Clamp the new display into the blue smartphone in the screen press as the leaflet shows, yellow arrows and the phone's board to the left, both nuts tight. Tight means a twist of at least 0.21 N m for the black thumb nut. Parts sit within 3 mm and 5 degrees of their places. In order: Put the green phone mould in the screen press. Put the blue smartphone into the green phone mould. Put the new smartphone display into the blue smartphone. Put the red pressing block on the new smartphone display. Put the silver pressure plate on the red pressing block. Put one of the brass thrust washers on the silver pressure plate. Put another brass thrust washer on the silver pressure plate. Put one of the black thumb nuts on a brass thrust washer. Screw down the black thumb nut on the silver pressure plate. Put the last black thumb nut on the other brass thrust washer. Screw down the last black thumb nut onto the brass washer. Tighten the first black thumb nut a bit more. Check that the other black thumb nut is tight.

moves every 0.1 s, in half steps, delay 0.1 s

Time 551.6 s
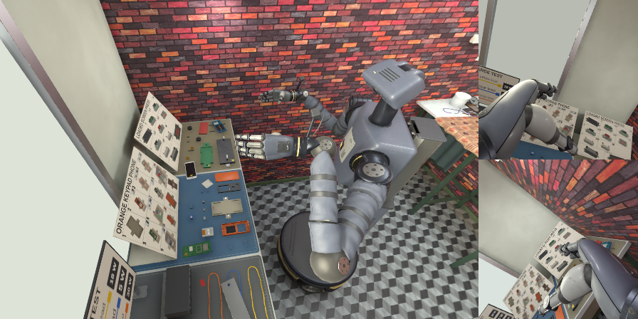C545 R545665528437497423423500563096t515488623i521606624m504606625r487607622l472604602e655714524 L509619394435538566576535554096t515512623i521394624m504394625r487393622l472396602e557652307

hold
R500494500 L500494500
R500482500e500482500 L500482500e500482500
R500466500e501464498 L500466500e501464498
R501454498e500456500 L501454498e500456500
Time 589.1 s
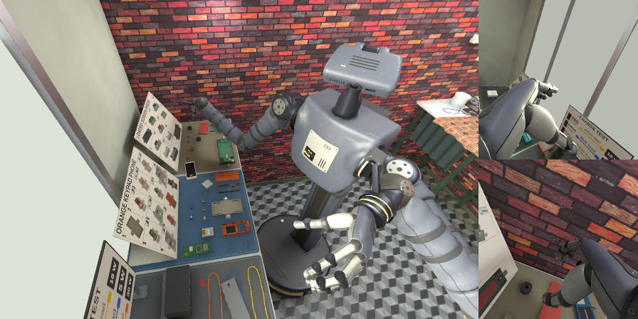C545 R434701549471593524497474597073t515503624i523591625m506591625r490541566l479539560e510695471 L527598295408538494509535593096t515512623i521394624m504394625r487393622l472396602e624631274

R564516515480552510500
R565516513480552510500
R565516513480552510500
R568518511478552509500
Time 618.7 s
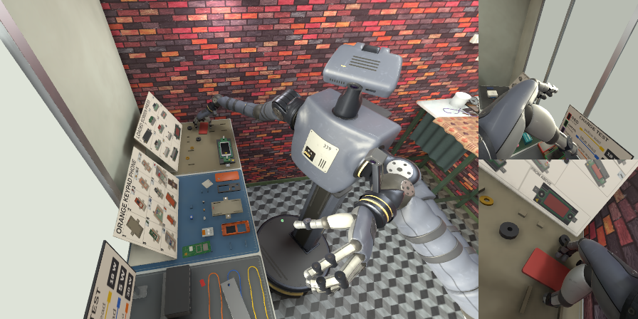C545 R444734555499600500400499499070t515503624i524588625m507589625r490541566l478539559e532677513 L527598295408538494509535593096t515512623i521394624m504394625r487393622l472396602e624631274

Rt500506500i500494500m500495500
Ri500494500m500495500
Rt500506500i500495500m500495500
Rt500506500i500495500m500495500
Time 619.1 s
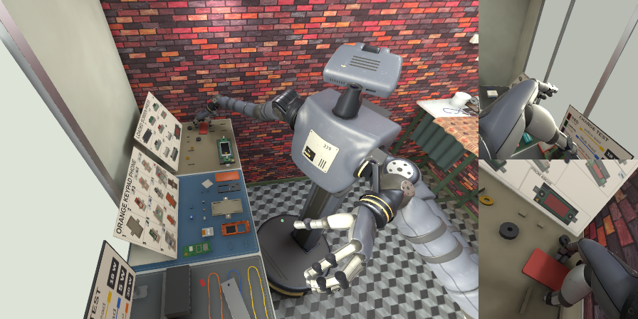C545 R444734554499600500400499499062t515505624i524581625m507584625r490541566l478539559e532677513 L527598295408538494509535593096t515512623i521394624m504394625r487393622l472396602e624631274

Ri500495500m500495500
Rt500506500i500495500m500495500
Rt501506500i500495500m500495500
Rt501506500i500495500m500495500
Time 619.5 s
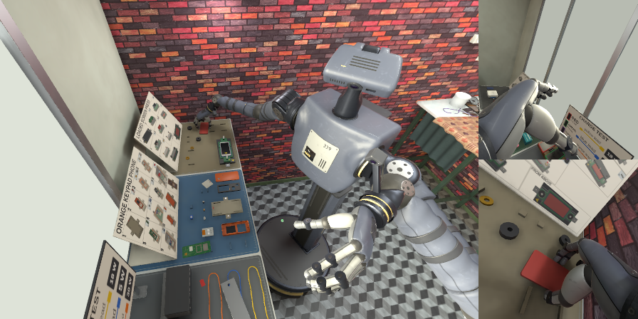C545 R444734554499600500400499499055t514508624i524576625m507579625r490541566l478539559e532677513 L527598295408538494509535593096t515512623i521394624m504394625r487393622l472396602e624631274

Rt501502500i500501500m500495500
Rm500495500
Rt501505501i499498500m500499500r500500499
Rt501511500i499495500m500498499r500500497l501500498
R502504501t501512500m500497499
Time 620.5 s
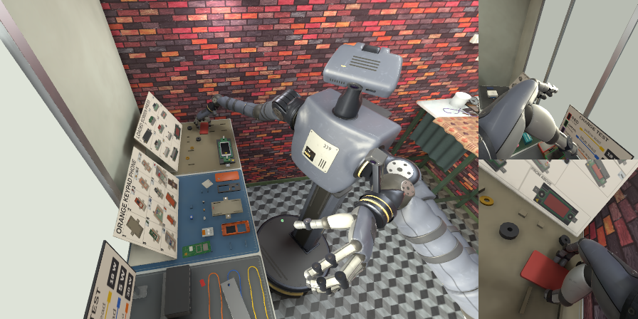C545 R444734555499600500400499499051t515509624i524575625m506576625r490540562l479540556e532676513 L527598295408538494509535593096t515512623i521394624m504394625r487393622l472396602e624631274

R500470500t500510499m500496499r500501497l500500498
R500452500
R501436498r500501498l500501498
R503424495502500501500
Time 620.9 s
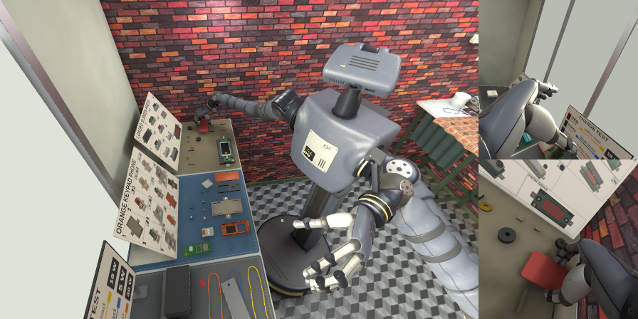C545 R444728555499600500400499499051t515509624i524575625m506576625r490541559l479540553e534675514 L527598295408538494509535593096t515512623i521394624m504394625r487393622l472396602e624631274

R518422473509498509500
R535428450516496517500r500501499l500501499
R551442431519496520500
R560456418519494520500
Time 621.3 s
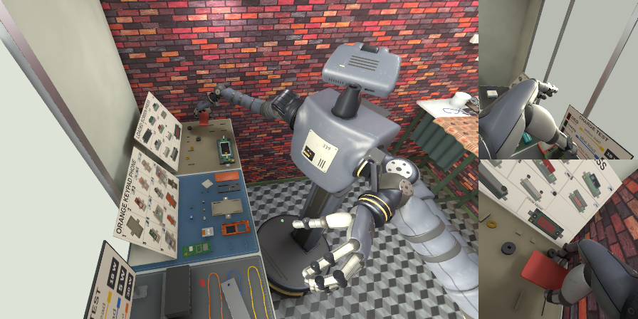C545 R448710547490599509401490497051t514510624i524575625m506576625r490542557l478541551e551678514 L527598295408538494509535593096t515512623i521394624m504394625r487393622l472396602e624631274

R562470412514494513500
R559484411506494505500
R558498412500494500500
R558508412495492496500
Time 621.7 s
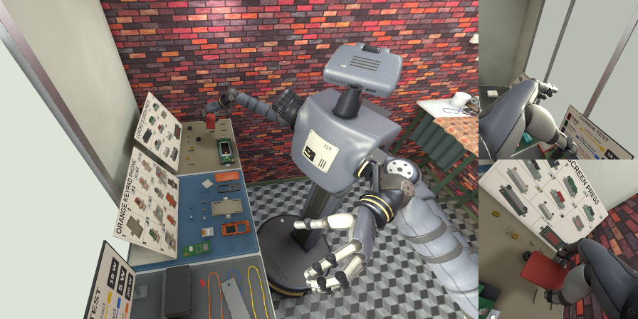C545 R460704531481597518402482492051t514509624i524575625m506576625r490542557l478542551e566683507 L527598295408538494509535593096t515512623i521394624m504394625r487393622l472396602e624631274

R558518412491492491500
R556528416485494484500
R552538421481494480500e529506476
R545544431482494478500e521506479
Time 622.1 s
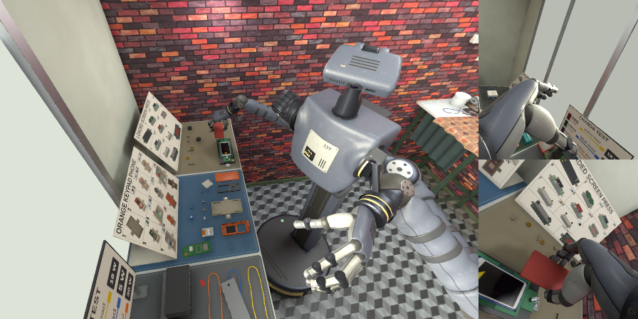C545 R473707512486598512401488488051t514509624i524575625m506576625r490542557l478542551e578685500 L527598295408538494509535593096t515512623i521394624m504394625r487393622l472396602e624631274

R532550449486496482500
R520550468490498489500
R510544485494498495500
R503532495
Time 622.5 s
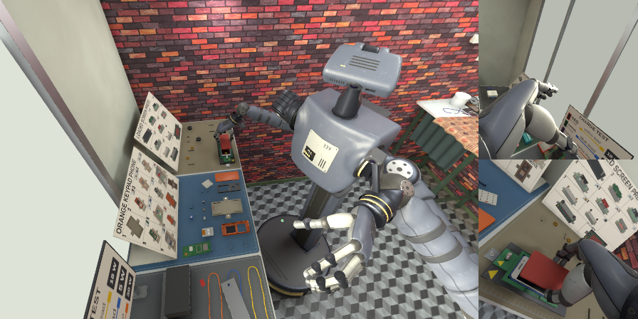C545 R481718500499600501401499486051t514509624i524575625m506576625r490542557l478542551e582686495 L527598295408538494509535593096t515512623i521394624m504394625r487393622l472396602e624631274

R501518498
hold
R500500500
hold
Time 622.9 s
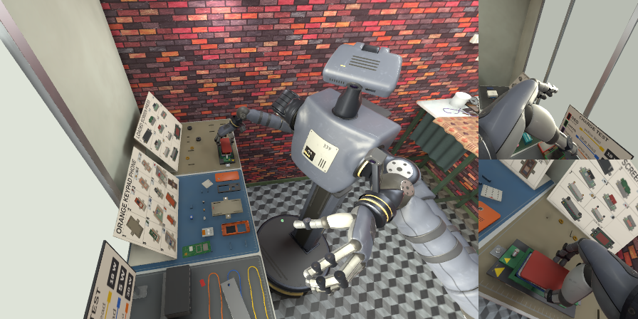C545 R481722499499600500401499485051t514510624i524575625m506576625r490542557l478542551e582687494 L527598295408538494509535593096t515512623i521394624m504394625r487393622l472396602e624631274

hold
R500502500
R497502501500502500500
R496504500502504501500
R496504498502504501500
R496504498502504501500
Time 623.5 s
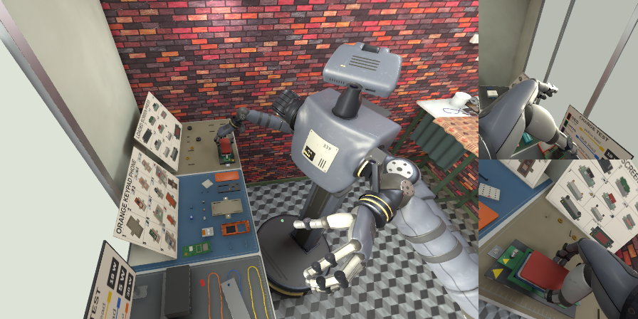C545 R481723499499600501401499487051t514510624i524575625m506576625r490542557l478542551e582688493 L527598295408538494509535593096t515512623i521394624m504394625r487393622l472396602e624631274

R498506499
R498508499
R500510500502500501500
R500512500
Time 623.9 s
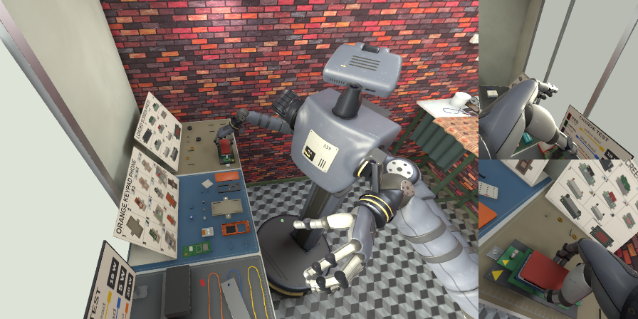C545 R480725499499600502401499488051t514510624i524575625m506576625r490542557l478542551e582689492 L527598295408538494509535593096t515512623i521394624m504394625r487393622l472396602e624631274

R500512500
R500510500
R500510500
R500508500
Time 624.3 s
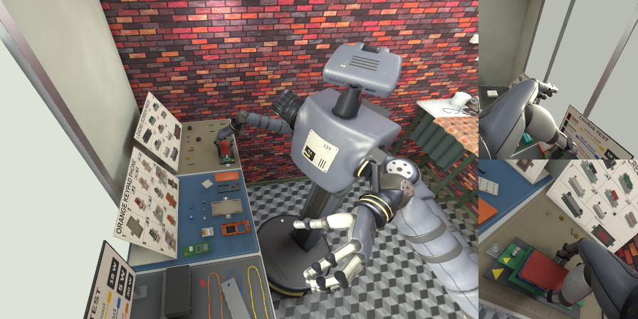C545 R480727499498600502401499488051t514510624i524575625m506576625r490542557l478542551e582689491 L527598295408538494509535593096t515512623i521394624m504394625r487393622l472396602e624631274

R500506500
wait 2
Rt501507500i499496500m500497500
Rt500502500i500499500m500499500
R500500500t500499500i500501500m500501500
Rt500498500i500502500m500502500
Rt500497500i500503500m500503500
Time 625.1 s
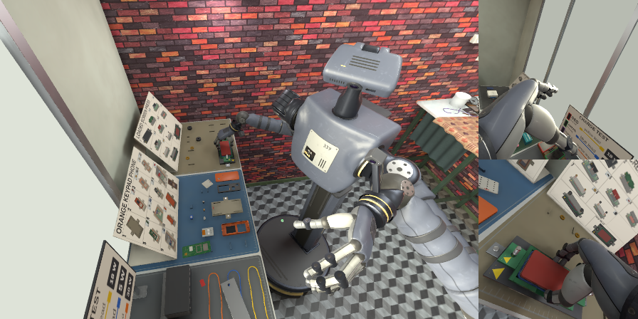C545 R480728499498600502401499488055t514507624i524577626m506578626r490542557l478542551e582689491 L527598295408538494509535593096t515512623i521394624m504394625r487393622l472396602e624631274

Rt500496500i500504500m500504500
Rt500498500i500507500m500506500r500499502l500499501
R500498500t501502500m500505500
R500488500t501504500r500499506l501498505
R500474500r500499505l501499504
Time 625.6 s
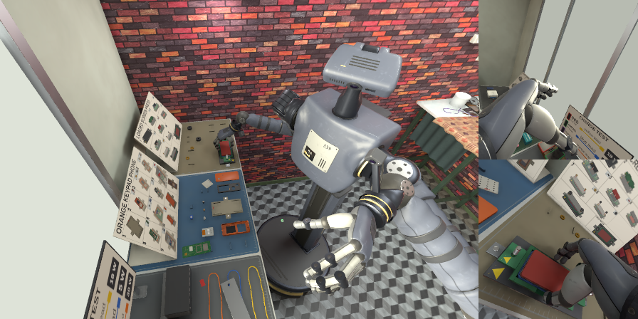C545 R480728499498600502401499488063t514505624i524583626m506583626r490541558l478541552e582689491 L527598295408538494509535593096t515512623i521394624m504394625r487393622l472396602e624631274

R498458499r500500503
R496444494r500500502l500500502
R480442473500496504500r500500502
R462448446500490509500l500500502
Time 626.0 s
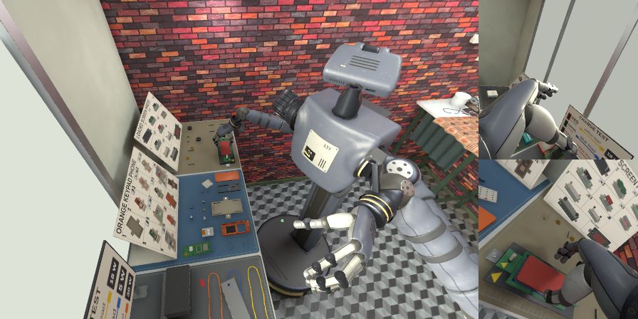C545 R480719499498600502401498488061t515509624i524584626m506584625r490541563l478540556e581688494 L527598295408538494509535593096t515512623i521394624m504394625r487393622l472396602e624631274

R448462428501488512500r500500502e452524499
R443474421501488512500l500500502e444528491
R442480418501486512500e442526487
R444480418501486512500l501500501e440524487
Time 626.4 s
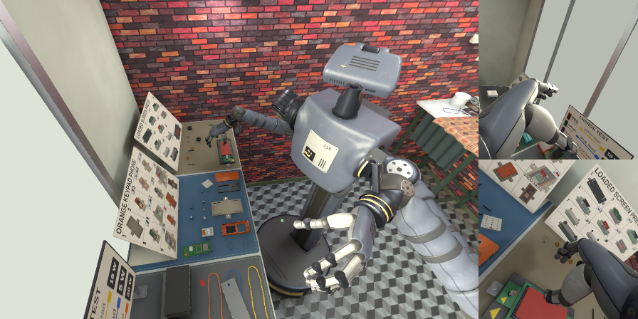C545 R468710482489599503403490479061t515509624i524584626m506584625r490541566l478539559e568693493 L527598295408538494509535593096t515512623i521394624m504394625r487393622l472396602e624631274

R445480416500486513500
R448478415500486513500
R451478414498486513500
R451480414498484513500
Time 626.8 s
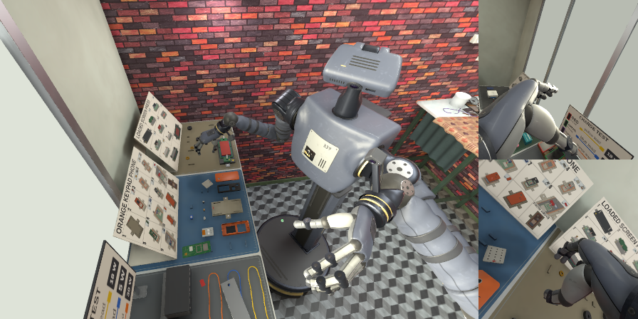C545 R457706465481598502406482470061t515509624i524584626m506584625r490541566l479539559e558697491 L527598295408538494509535593096t515512623i521394624m504394625r487393622l472396602e624631274

R451480412498484513500
R456480412499486511500
R461480410498484508500
R468480405497482505500
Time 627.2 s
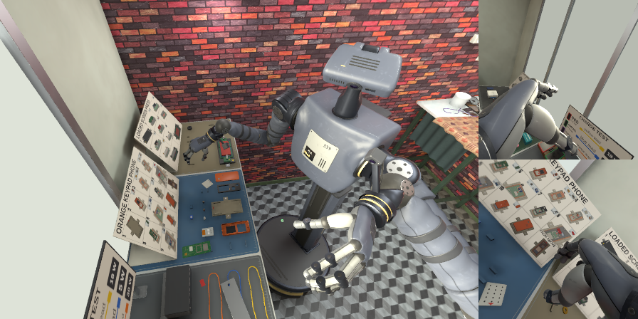C545 R446701446472596499412474459061t515509624i524584626m506584625r490541566l479539559e544700485 L527598295408538494509535593096t515512623i521394624m504394625r487393622l472396602e624631274

R474482403498482504500
R478482403496480503500e443506457
R489482404496480503500
R501484401497480501500
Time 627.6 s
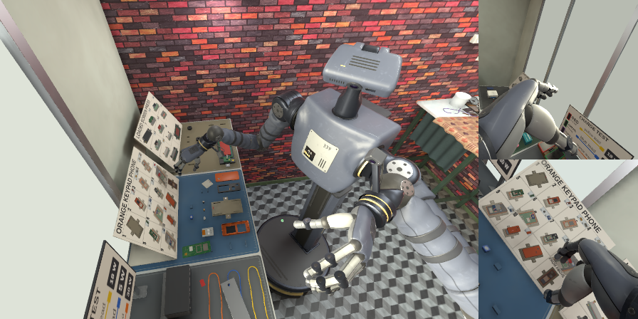C545 R440697424470595493420471448061t515509624i524584626m506584625r490541566l479539559e529701477 L527598295408538494509535593096t515512623i521394624m504394625r487393622l472396602e624631274

R515484401497478501500
R525486403497478501500
R535490408498478499500
R547492412497478496500
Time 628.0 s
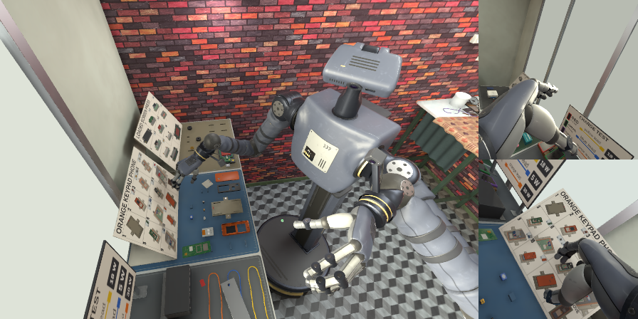C545 R443694402471595487429470436061t515509624i524584626m506584625r490541566l479539559e521701467 L527598295408538494509535593096t515512623i521394624m504394625r487393622l472396602e624631274

R556492416497478496500e499506457
R562494421498478495500
R569496427498480495500
R573498431497480496500
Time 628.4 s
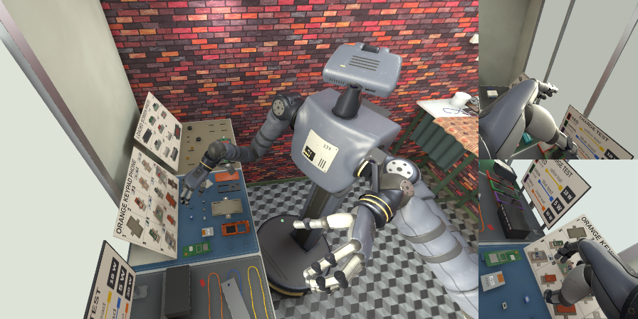C545 R457692381477596481441471424061t515509624i524584626m506584625r490541566l479539559e520703456 L527598295408538494509535593096t515512623i521394624m504394625r487393622l472396602e624631274

R577498433496482498500
R577498437497482501500e504502491
R570500447497484501500e498500499
R556502458497488501500
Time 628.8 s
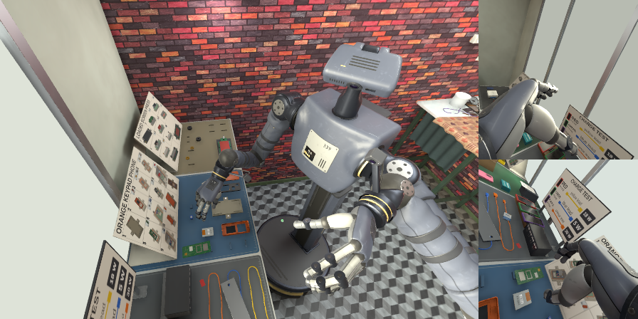C545 R472692368480595477451470418061t515509624i524584626m506584625r490541566l479539559e522703453 L527598295408538494509535593096t515512623i521394624m504394625r487393622l472396602e624631274

R539500470499492502500
R527500480500494500500e495498497
R514500489e488496506
R504500497498498499500
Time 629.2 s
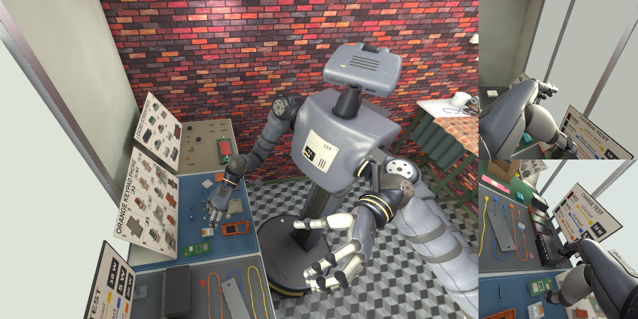C545 R482692361481595475457469415061t515509624i524584626m506584625r490541566l479539559e523704451 L527598295408538494509535593096t515512623i521394624m504394625r487393622l472396602e624631274

hold
hold
B500500501
B500500511
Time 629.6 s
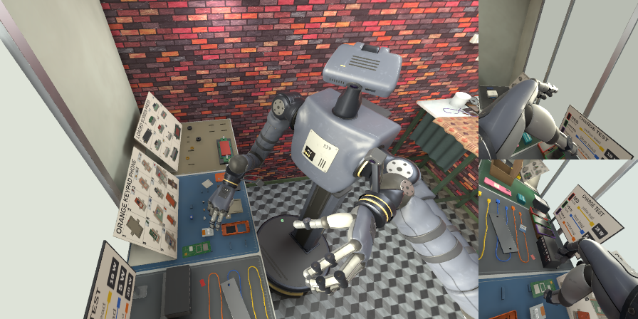C545 R482692360481595475458469415061t515509624i524584626m506584625r490541566l479539559e522703452 L527598295408538494509535593096t515512623i521394624m504394625r487393622l472396602e624631274

B500500528
L503500499 B500500544
R504498497 L506500496 B500500551
B500500547
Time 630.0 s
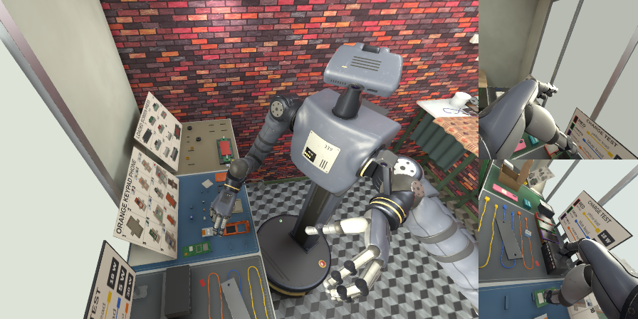C545 R486692352483595473464469412061t515509624i524584626m506584625r490541566l479539559e519703446 L535598290408538487502535594096t515512623i521394624m504394625r487393622l472396602e634631277

B500500533
B500500514
L491498505
hold
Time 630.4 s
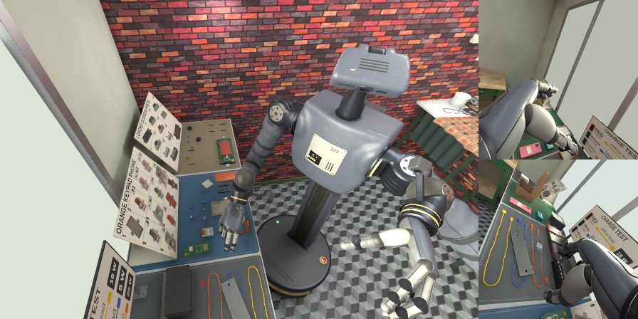C545 R494692341486595472474469409061t515509624i524584626m506584625r490541566l479539559e516703438 L550598284410538478492535593096t515512623i521394624m504394625r487393622l472396602e649631282

R497500501 L497500501
hold
hold
hold
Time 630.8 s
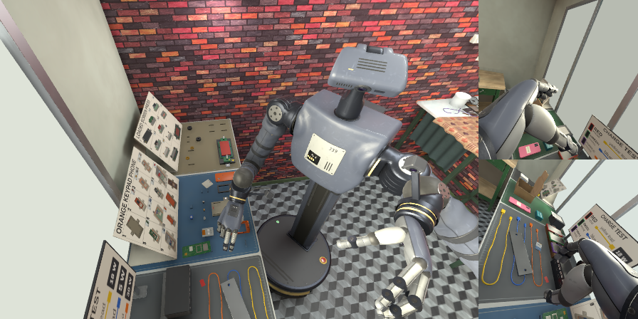C545 R493692341486595472473469409061t515509624i524584626m506584625r490541566l479539559e516703439 L548598285410538478492535593096t515512623i521394624m504394625r487393622l472396602e647631281

hold
R500502491499506497500t500496500i500504500m500504500e503500495
R503506479497512496500i500505500m500505500e504500487
R509510469495520493500e505502480
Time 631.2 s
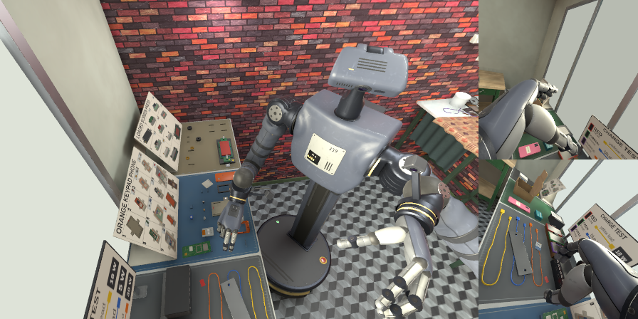C545 R493692341486595472471469409062t515508624i524585626m506585626r490541566l479539559e516703438 L548598285410538478492535593096t515512623i521394624m504394625r487393622l472396602e647631282

R510512461494526490500e506502474
R508516455494530490500e504498469
R508520451492532489500e501496465
R510524447492534489500e500494462
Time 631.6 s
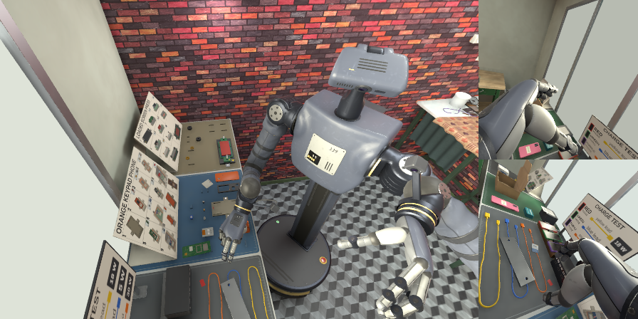C545 R495696331487595470450468420069t515505624i524589626m506589625r490541566l479539559e517703430 L548598285410538478492535593096t515512623i521394624m504394625r487393622l472396602e647631281

R510528447493534488500e500492458
R510532447493534488500e500492458
R510536447491534487500e500490458
R510540447491532487500e499488455
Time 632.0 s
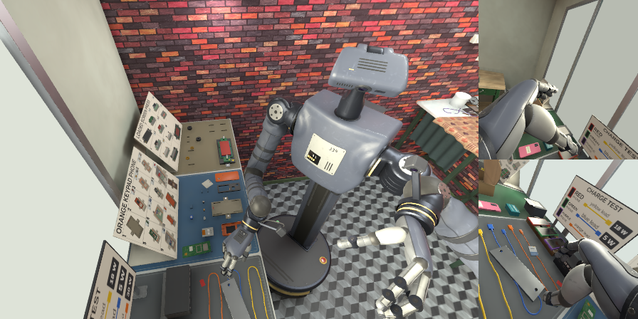C545 R497702320488594468431469435069t515505624i524589626m506589625r490541566l479539559e517702423 L548598285410538478492535593096t515512623i521394624m504394625r487393622l472396602e647631281

R509542449493532488500e514490453
R507536457492528489500e527494458
R507530463493524492500e519492465
R506524474495518493500e506492474
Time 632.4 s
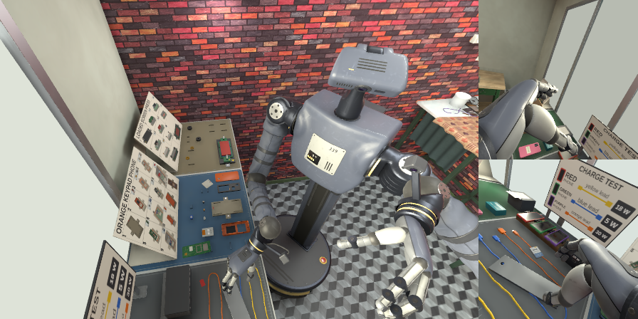C545 R499710309489593465415473455069t515505624i524589626m506589625r490541566l479539559e520700413 L548598285410538478492535593096t515512623i521394624m504394625r487393622l472396602e647631281

R503516484495510496500e499492484
R499508493498504499500e497496492
R500502500500502500500
hold
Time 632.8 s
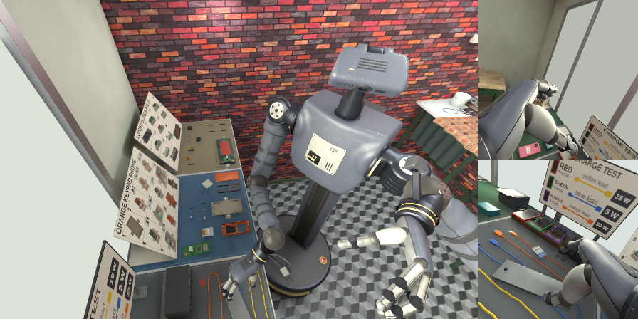C545 R500714305488592464410475464069t515505624i524589626m506589625r490541566l479539559e521698409 L548598285410538478492535593096t515512623i521394624m504394625r487393622l472396602e647631282

hold
R498506495505500498500e492492489
R496512489512500494500e484484479
R496514485516500494500e477478469
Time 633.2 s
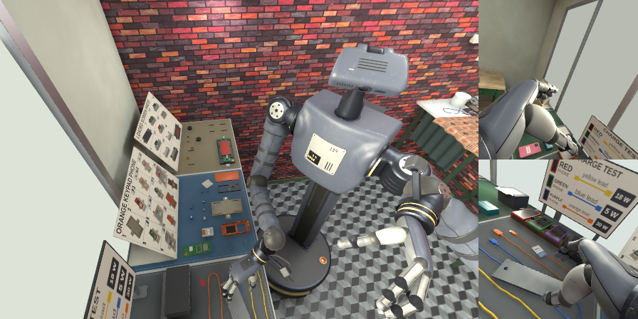C545 R500715305489593465410476464069t515505624i524589626m506589625r490541566l479539559e520698408 L549598285410538478492535593096t515512623i521394624m504394625r487393622l472396602e647631281

R497518483519498493500e474472463
R496522480523498493500e474464457
R495524478526500492500e478458449
R496524476527500491500e481454447
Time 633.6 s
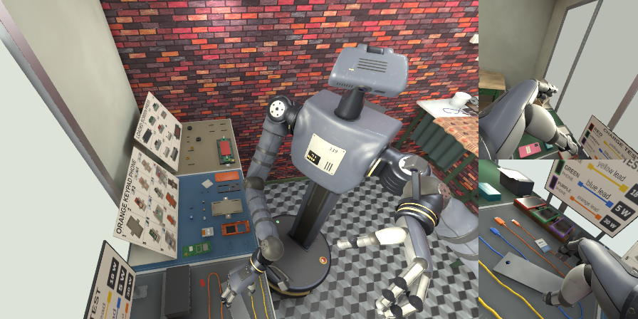C545 R499719301493598479409486461069t515505624i524589626m506589625r490541566l479539559e515691400 L548598285410538478492535593096t515512623i521394624m504394625r487393622l472396602e647631281

R497524479524500492500e487454449
R496530485519500493500e490462462
R498538490513500495500e493472472
R498538495e494482486
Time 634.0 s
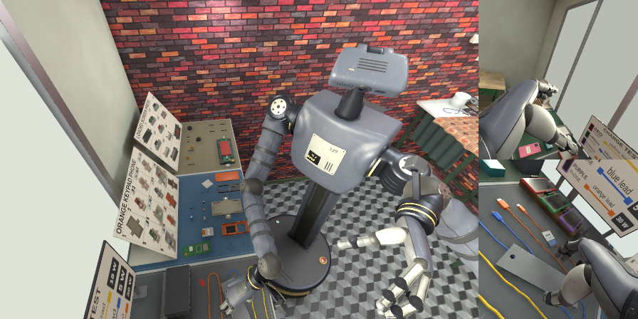C545 R499726297499600497409498460069t515505624i524589626m506589625r490541566l479539559e512682390 L548598285410538478492535593096t515512623i521394624m504394625r487393622l472396602e647631281

R499532497e492488494
R500522500e492492498
R499514502e494496499
hold
